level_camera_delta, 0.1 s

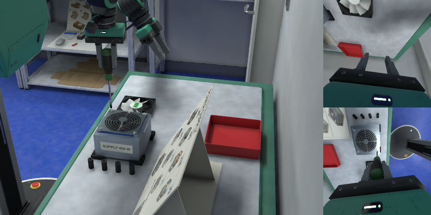R -164 524 1132, 0 100 0, -100 0 8, 29. L 6 593 1362, 54 82 -17, 30 0 95, 50. Base. Camera 795, 0 52 86, 100 0 0

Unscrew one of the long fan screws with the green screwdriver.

R499500500500500500471 L500500499 B500500500
